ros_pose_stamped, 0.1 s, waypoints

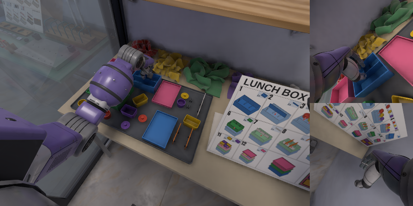R 261 -272 281, -79 -26 -55, 60 -48 -64, 46, tips 15 16 124, 21 78 125, 4 78 125, -12 79 122. L 602 286 69, 10 20 -98, -99 10 -8, 19, tips 15 -30 124, 24 -63 125, 6 -64 126, -10 -41 66. Base. Head 24 54. Camera 136 30 566, 54 24 -81, 41 -91 0
right_pose: {position: {x: 0.2607, y: -0.2725, z: 0.2815}, orientation: {x: -0.730, y: -0.494, z: 0.453, w: 0.132}}
right_gripper: {position: 0.0463}
right_thumb: {thumb_x: 0.0151, thumb_y: 0.0164, thumb_z: 0.1238}
right_index: {index_x: 0.0210, index_y: 0.0776, index_z: 0.1254}
right_middle: {middle_x: 0.0041, middle_y: 0.0777, middle_z: 0.1250}
right_ring: {ring_x: -0.0124, ring_y: 0.0786, ring_z: 0.1218}
left_pose: {position: {x: 0.6018, y: 0.2859, z: 0.0693}, orientation: {x: -0.670, y: 0.734, z: 0.040, w: 0.102}}
left_gripper: {position: 0.0185}
left_thumb: {thumb_x: 0.0148, thumb_y: -0.0301, thumb_z: 0.1241}
left_index: {index_x: 0.0237, index_y: -0.0632, index_z: 0.1253}
left_middle: {middle_x: 0.0064, middle_y: -0.0640, middle_z: 0.1257}
left_ring: {ring_x: -0.0101, ring_y: -0.0406, ring_z: 0.0656}
base: {forward: 0.0000, left: 0.0000, turn_left: 0.000}
head: {pan: 0.419, tilt: 0.943}

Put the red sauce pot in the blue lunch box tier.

right_pose: {position: {x: 0.2607, y: -0.2727, z: 0.2812}, orientation: {x: -0.731, y: -0.494, z: 0.452, w: 0.132}}
right_gripper: {position: 0.0461}
right_thumb: {thumb_x: 0.0150, thumb_y: 0.0167, thumb_z: 0.1243}
right_index: {index_x: 0.0209, index_y: 0.0778, index_z: 0.1254}
right_middle: {middle_x: 0.0040, middle_y: 0.0771, middle_z: 0.1242}
right_ring: {ring_x: -0.0125, ring_y: 0.0787, ring_z: 0.1217}
left_pose: {position: {x: 0.6019, y: 0.2858, z: 0.0766}, orientation: {x: -0.670, y: 0.734, z: 0.047, w: 0.098}}
left_gripper: {position: 0.0182}
left_thumb: {thumb_x: 0.0146, thumb_y: -0.0298, thumb_z: 0.1241}
left_index: {index_x: 0.0237, index_y: -0.0633, index_z: 0.1253}
left_ring: {ring_x: -0.0101, ring_y: -0.0406, ring_z: 0.0657}
base: {forward: 0.0001, left: -0.0001, turn_left: 0.000}
head: {pan: 0.419, tilt: 0.929}
